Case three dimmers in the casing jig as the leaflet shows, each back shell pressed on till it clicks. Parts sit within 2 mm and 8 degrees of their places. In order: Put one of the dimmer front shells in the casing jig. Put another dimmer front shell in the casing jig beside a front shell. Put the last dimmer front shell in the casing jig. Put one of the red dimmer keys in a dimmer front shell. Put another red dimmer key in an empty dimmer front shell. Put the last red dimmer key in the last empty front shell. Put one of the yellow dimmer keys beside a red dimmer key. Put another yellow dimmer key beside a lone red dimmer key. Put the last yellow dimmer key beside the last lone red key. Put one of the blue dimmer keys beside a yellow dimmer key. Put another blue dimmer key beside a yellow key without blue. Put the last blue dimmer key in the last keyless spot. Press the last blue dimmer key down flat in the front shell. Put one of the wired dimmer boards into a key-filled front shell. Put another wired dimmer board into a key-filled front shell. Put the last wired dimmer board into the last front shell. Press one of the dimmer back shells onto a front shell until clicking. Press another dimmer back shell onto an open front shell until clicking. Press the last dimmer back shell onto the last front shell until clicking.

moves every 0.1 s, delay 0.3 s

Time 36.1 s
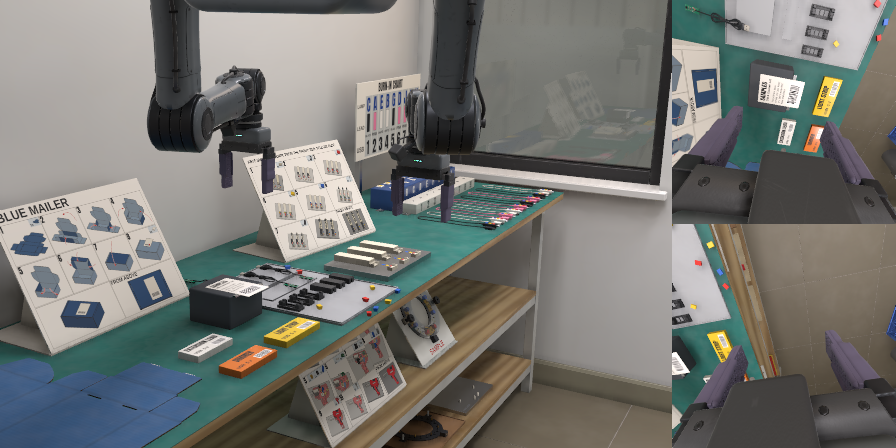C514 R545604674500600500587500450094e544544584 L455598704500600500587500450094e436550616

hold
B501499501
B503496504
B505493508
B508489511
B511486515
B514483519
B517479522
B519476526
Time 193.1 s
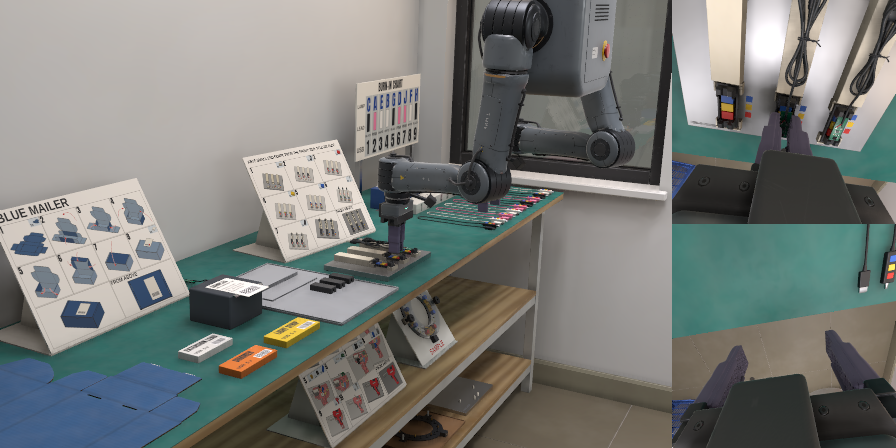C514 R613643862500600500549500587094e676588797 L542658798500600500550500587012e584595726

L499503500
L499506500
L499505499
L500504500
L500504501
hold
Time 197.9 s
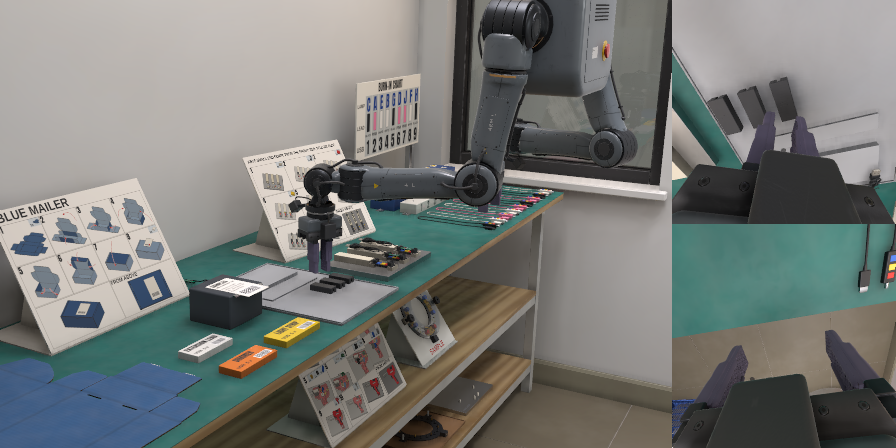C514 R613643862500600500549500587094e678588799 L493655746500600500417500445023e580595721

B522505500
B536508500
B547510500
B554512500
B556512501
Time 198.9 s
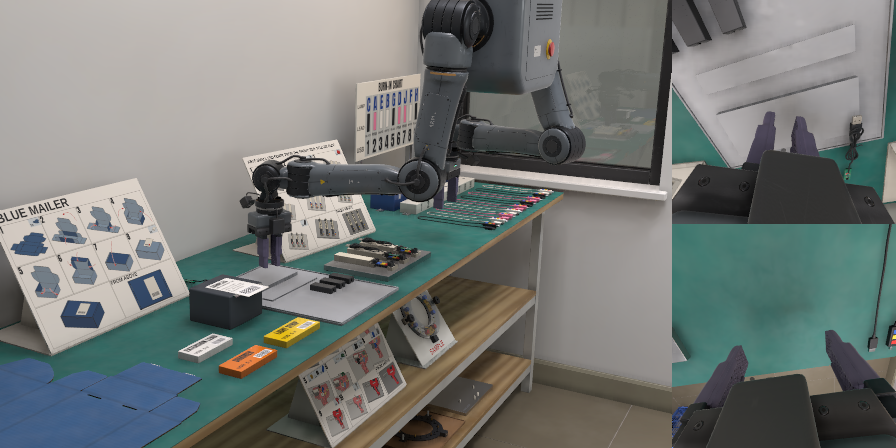C514 R580643872500600500549500587094e645588809 L460655756499600500417500445023e547595731

hold
hold
hold
hold
hold
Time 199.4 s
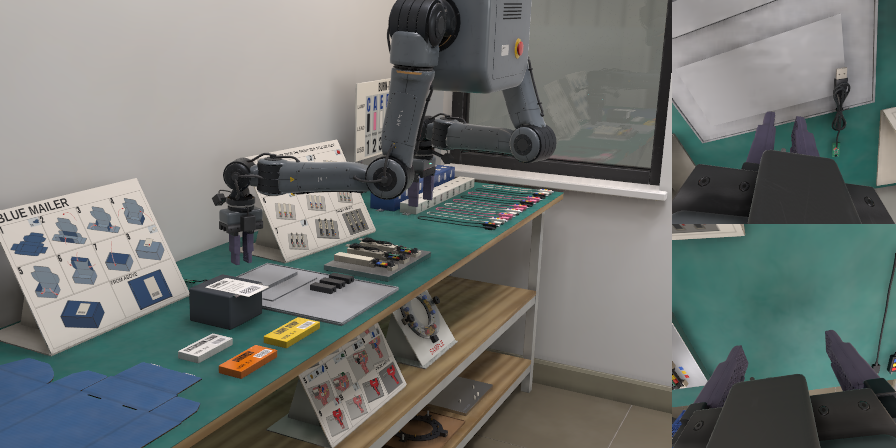C514 R566643877500600500549500587094e631588814 L446655760500600500417500445023e533595735

hold
hold
L486500500499496499500
L469500499499492498500
L453499498499488498500
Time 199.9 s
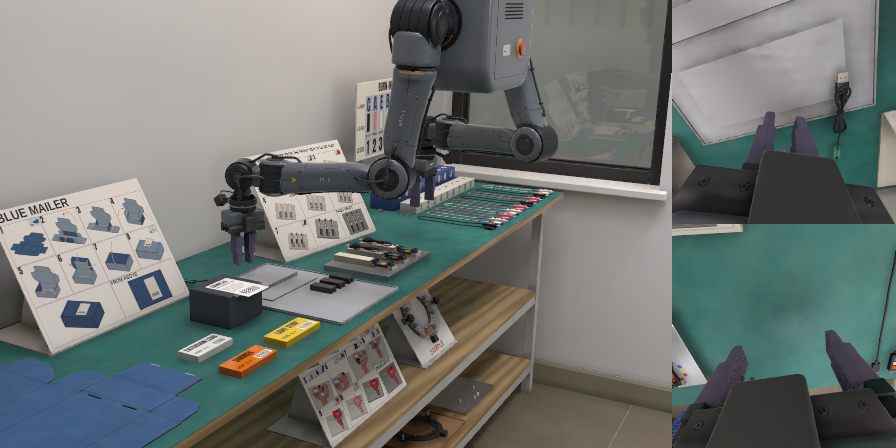C514 R567643877500600500549500587094e631588813 L447655760500600500417500445023e534595735

L446500498498485498500
L448504498497485497500
L455508499498487498500
L471513500499490499500
L487515499499493499500
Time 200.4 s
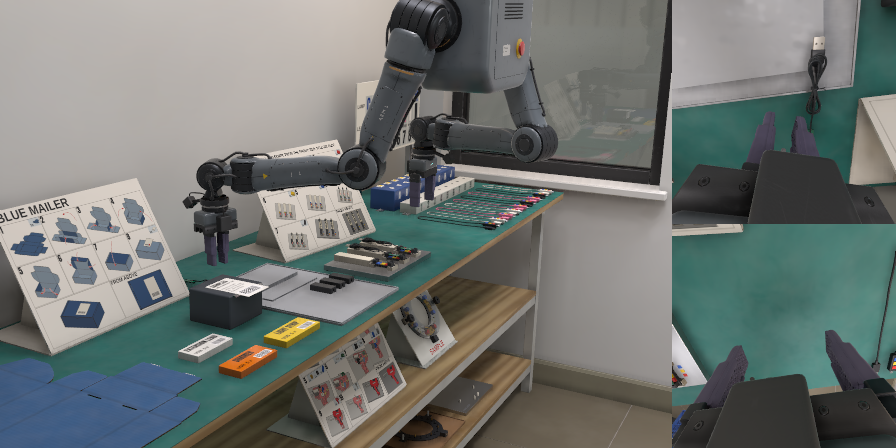C514 R566643877500600500549500587094e631588813 L428656759503600498428501431023e513589740

L497511500
hold
hold
hold
hold
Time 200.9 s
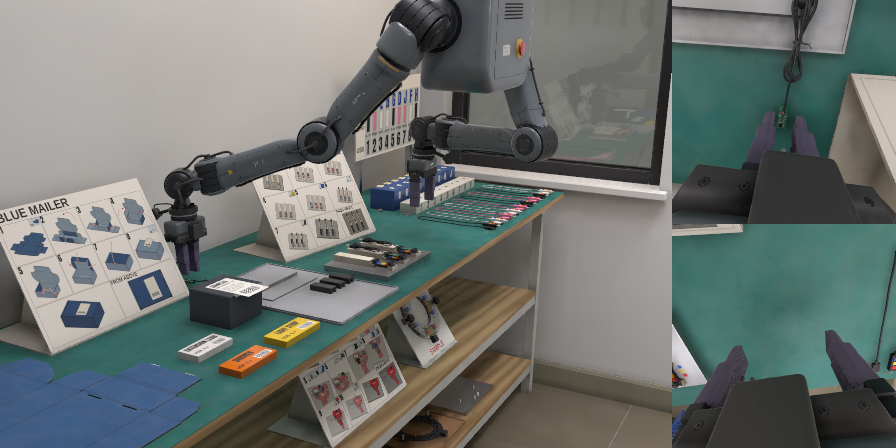C514 R566643877500600500549500587094e631588813 L414661759507600496440502420023e494577746

L501507500500499500500
L501514500
L500514501500499500500
L499509500
L500505500
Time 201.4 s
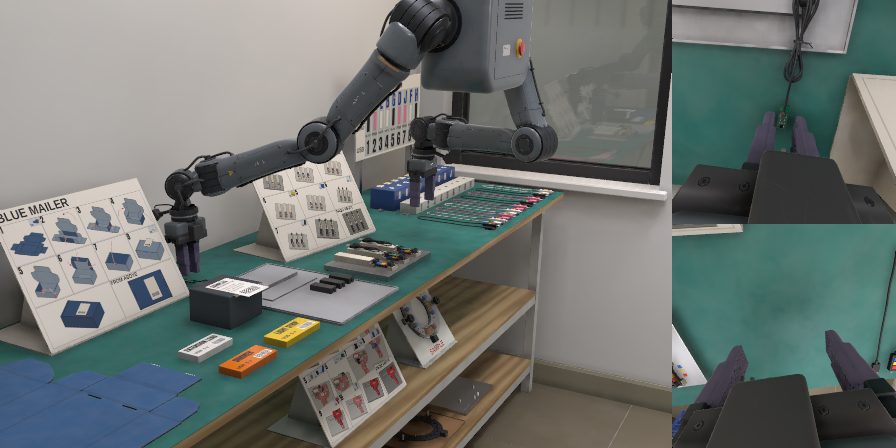C514 R566643877500600500549500587094e631588813 L414663759507600496441501420023e493577746

hold
L500500500
L500500500500500500485
L500500499
hold
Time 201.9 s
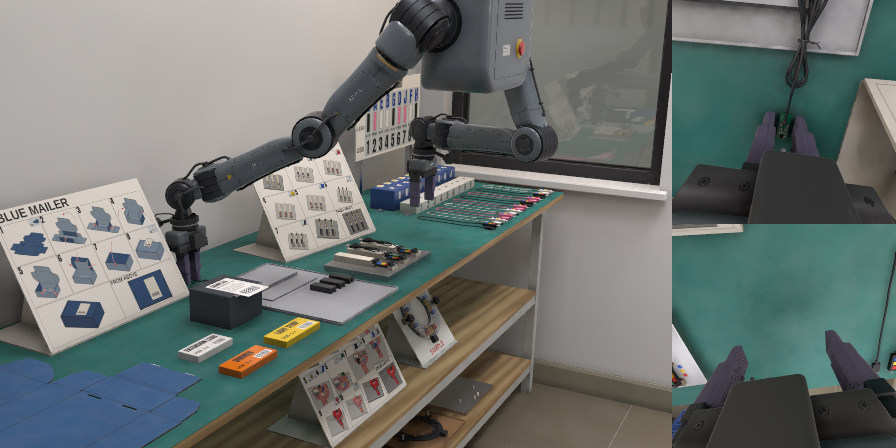C514 R566643877500600500549500587094e631588813 L414667760507600496441501419023e491574747

hold
hold
hold
hold
hold
L499490500500500500495
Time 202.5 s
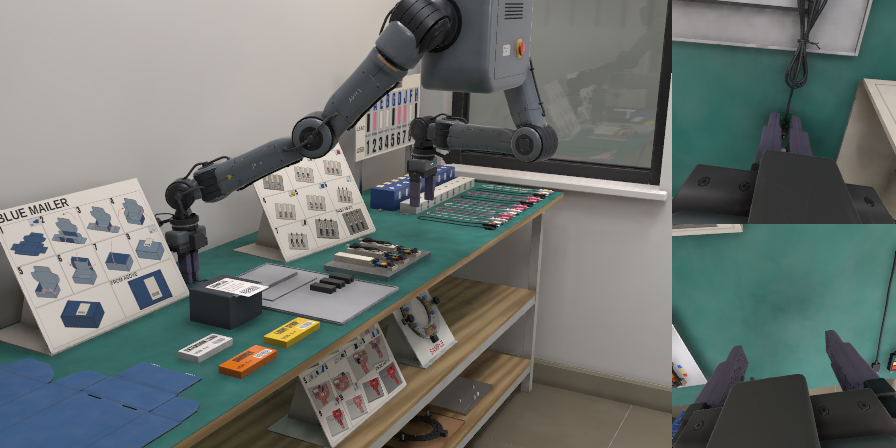C514 R566643877500600500549500587094e631588813 L414667759507600496441501419012e491574747

L501479501500502500500
L513473503500514500500
L528473506501528499500
L546484510501537499500
L558494512501542499500
L564500513502544498500
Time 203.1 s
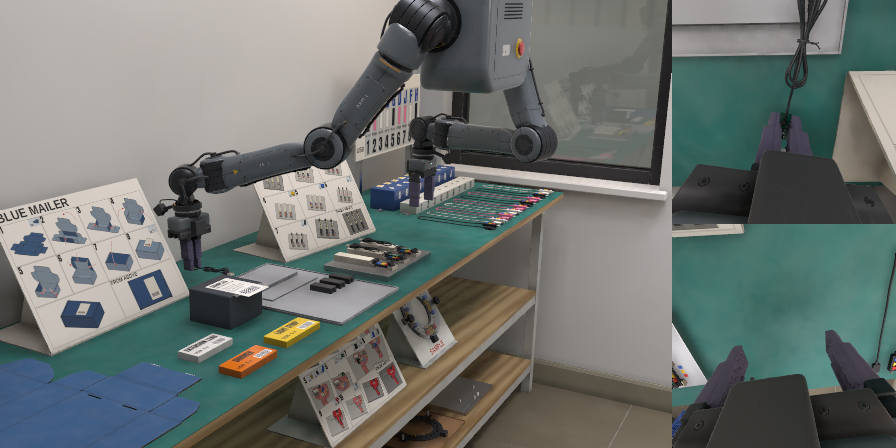C514 R566643877500600500549500587094e631588813 L418658760506600496430501429012e498580745

L563501513502544498500
L562501513501544498500
L563501514501544498500
L564501513502544498500
L563501513502544498500
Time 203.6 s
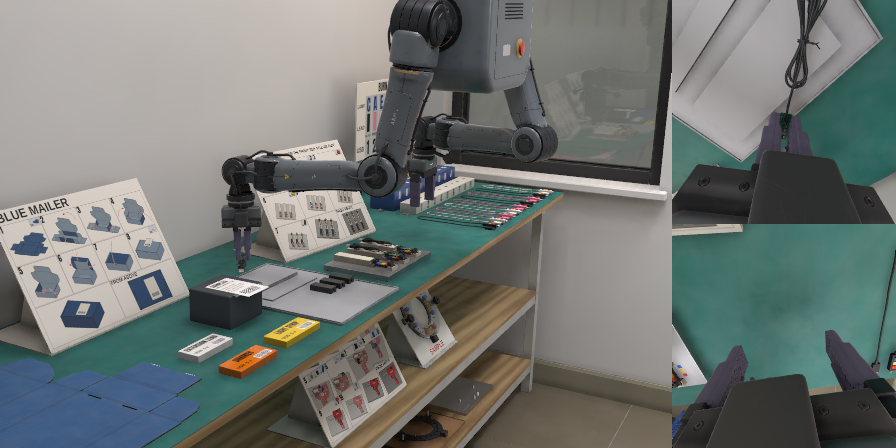C514 R566643877500600500549500587094e631588813 L450654766503600494400503502012e528594735

L562501513501544499500
L562501513501544499500
L563501513502544498500
L563501513502544498500e525491476
L563501513502545499500e515491472
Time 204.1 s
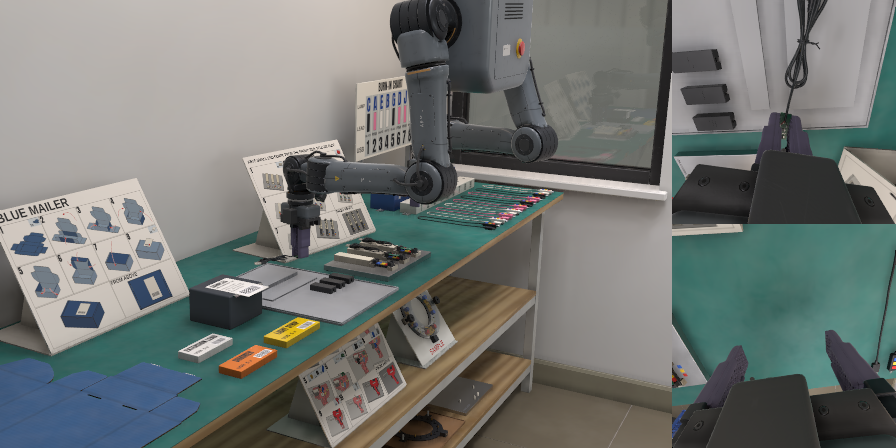C514 R566643877500600500549500587094e631588813 L484655773500600495435504576012e554595724

L561501513502544499500e504492470
L557501512501540498500e494493474
L551503511501536498500e486495480
L538508509501528498500
L524511505501520499500
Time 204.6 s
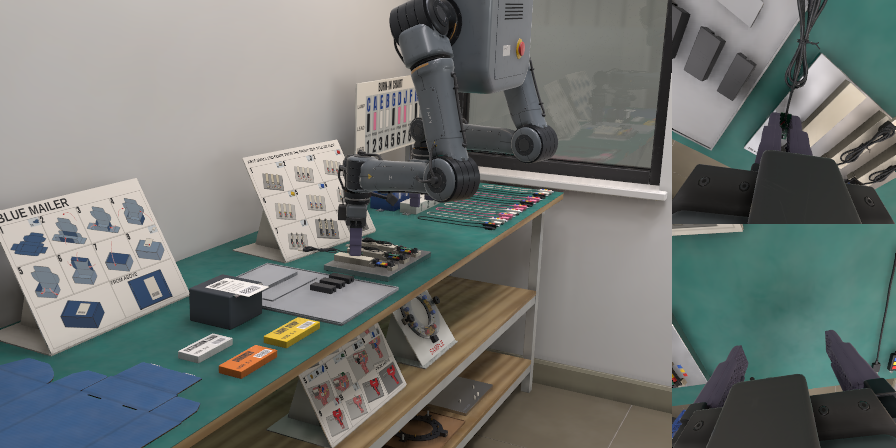C514 R566643877500600500549500587094e631588813 L518655780499600498513502599012e564591707

L512508502501511499500
L504503500
L502501500
hold
hold
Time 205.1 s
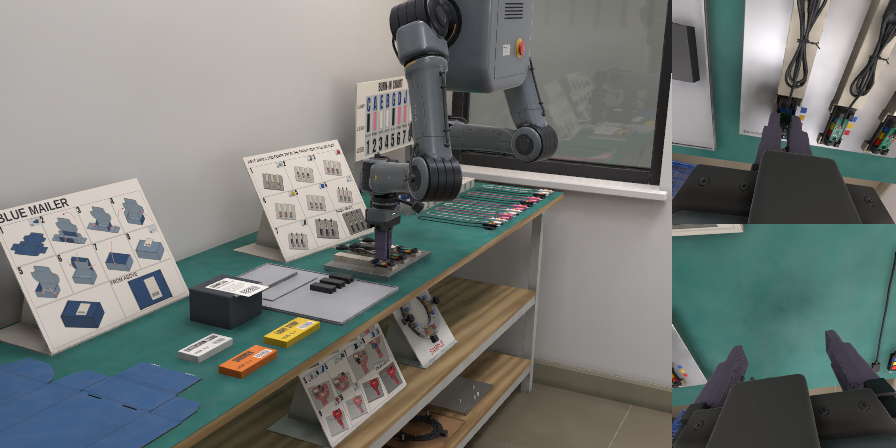C514 R566643877500600500549500587094e631588813 L533658783500600500550500587012e554589700

L500503500
L500506501
L500506501
L500505501
hold
